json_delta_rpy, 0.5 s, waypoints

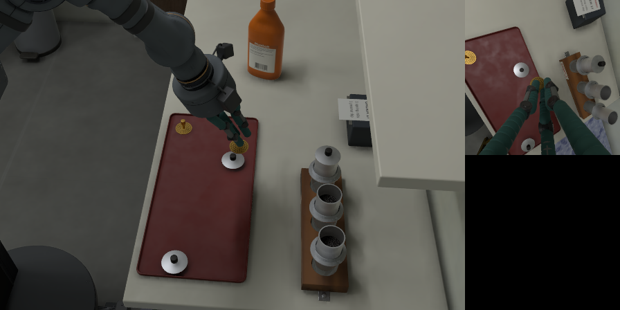R 633 91 149, 37 16 -91, 85 33 40, 12. Camera 673 -662 979, -5 64 -76, 100 7 0

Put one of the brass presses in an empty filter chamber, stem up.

{"arm": {"position": {"x": 158.2, "y": -102.1, "z": 39.9}, "rotation": {"roll": -0.9, "pitch": -0.5, "yaw": -19.1}, "grip": 0.00}}
